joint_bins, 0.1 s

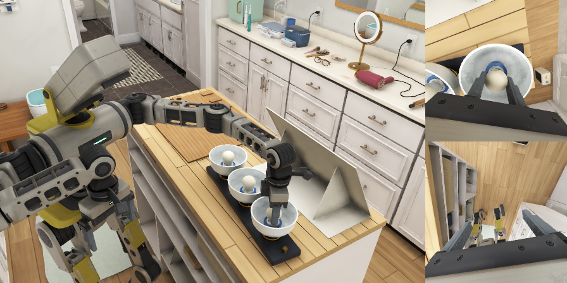R joints 111 46 -87 116 -69 100 -108, 360 -161 211, 0 0 -100, 0 -100 0, 110. L joints 94 21 -89 44 -90 94 -122, 608 218 115, 0 0 -100, 58 -82 1, 43. Torso joints 430. Base. Camera 929 -512 881, -50 67 -55, 80 60 0

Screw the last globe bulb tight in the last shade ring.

128 128 128 128 128 128 128 255 128 128 128 128 128 128 128 122 128 128 128 128
